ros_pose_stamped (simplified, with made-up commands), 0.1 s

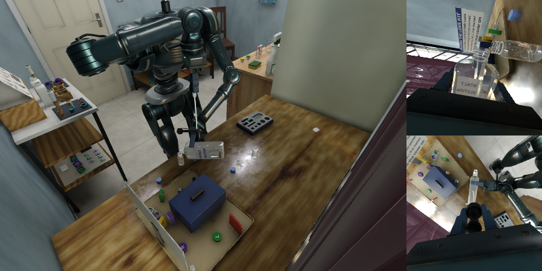R 377 -209 406, -1 -1 -100, -84 54 0, 31. L 364 -236 94, 59 -81 1, 6 4 -100, 75. Base. Camera 854 -678 744, -53 55 -65, 75 66 -5
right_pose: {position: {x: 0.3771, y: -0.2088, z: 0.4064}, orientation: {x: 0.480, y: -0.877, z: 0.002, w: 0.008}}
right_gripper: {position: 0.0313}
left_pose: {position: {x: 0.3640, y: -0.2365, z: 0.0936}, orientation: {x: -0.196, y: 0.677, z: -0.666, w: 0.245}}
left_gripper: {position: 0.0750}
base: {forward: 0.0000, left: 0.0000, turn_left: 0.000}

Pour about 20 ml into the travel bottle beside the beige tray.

right_pose: {position: {x: 0.3770, y: -0.2087, z: 0.4065}, orientation: {x: 0.480, y: -0.877, z: 0.002, w: 0.008}}
right_gripper: {position: 0.0256}
left_pose: {position: {x: 0.3637, y: -0.2365, z: 0.0943}, orientation: {x: -0.195, y: 0.677, z: -0.666, w: 0.246}}
left_gripper: {position: 0.0703}
